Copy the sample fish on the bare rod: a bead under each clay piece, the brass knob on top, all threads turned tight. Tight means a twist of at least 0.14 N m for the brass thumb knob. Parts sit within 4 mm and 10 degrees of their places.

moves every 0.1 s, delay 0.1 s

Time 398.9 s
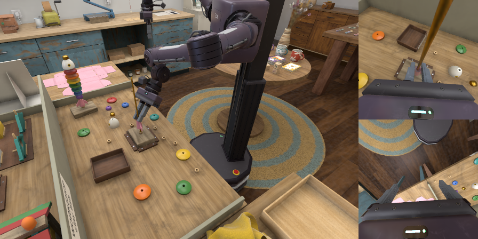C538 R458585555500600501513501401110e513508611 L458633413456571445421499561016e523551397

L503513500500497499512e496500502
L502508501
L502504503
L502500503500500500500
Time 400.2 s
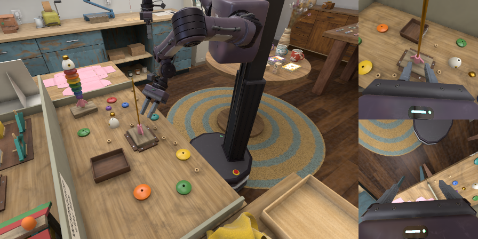C538 R458585555500600501513501401110e513508611 L467632423456571444421500562034e512536411

L505504491501518499500e549505450
L502505488501518500500e564514444
L501503489500517501500e572516449
L501502490500516501500e577520457
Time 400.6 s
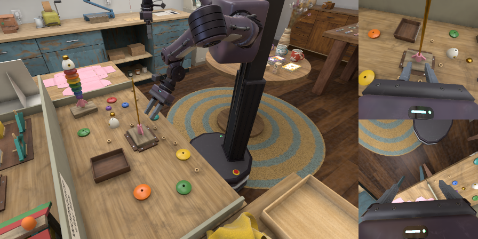C538 R458585554500600501513501401110e513508610 L469633419445572457439500579034e528536396

L501502492500515500500e582531466
L501502491500515500500e583541477
L500503489500516500500
L499503488500517501500
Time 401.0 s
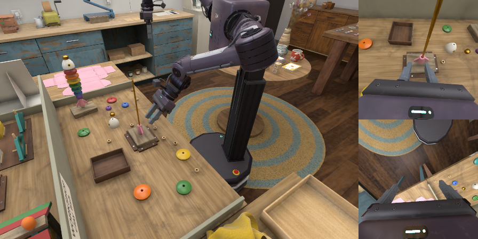C538 R458585555500600500513501401110e513508611 L470634414436572471459500591034e560548382

L500503487500518501500e554530503
L502504487500519501500e540518506
L503504486500519500500e526507505
L503504486500519500500e515500503
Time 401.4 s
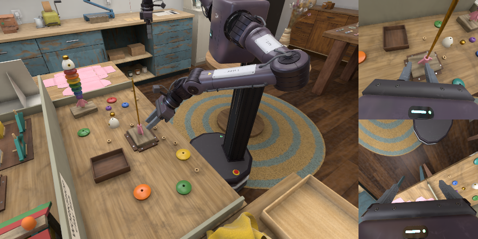C538 R458585555500600501513501401110e513508610 L470636408430571489484500599034e584560383

L503504486500519500500e507496501
L503504486500518500500e499496500
L503504487500518500500e495494498
L503504487500518500500e489491496
